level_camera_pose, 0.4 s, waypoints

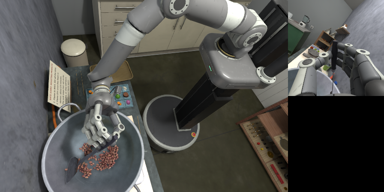R -28 509 123, 20 -19 -96, -83 -55 -6, 9, tips 0 -22 175, 30 11 178, 0 11 178, -30 10 177. Base. Camera 950, 16 86 49, 98 -18 0
R493627281520481404417445494009t500500500i500500500m500500500r500500500 B500500500

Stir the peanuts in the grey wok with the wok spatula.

R492628280519478404418443497000t500528487i500485493m500482491r500486494
